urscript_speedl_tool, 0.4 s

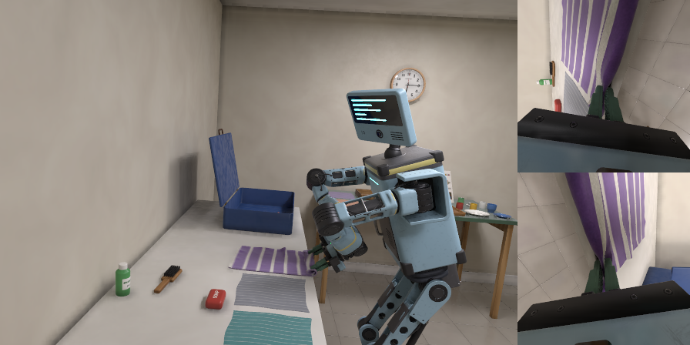R 293 642 1676, -81 58 7, -57 -82 4, 6. L 282 644 1501, -81 58 5, 58 82 -4, 6. Base. Camera 662, 1 16 99, 100 -6 0

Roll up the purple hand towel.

speedl(in_tool([-0.002, -0.029, -0.072, 0.38, 0.02, -0.01]), a=5) # right
rq_move(242) # right
speedl(in_tool([-0.002, 0.029, -0.075, -0.39, 0.00, 0.00]), a=5) # left
rq_move(254) # left
set_base([0.000, 0.000, 0.000])
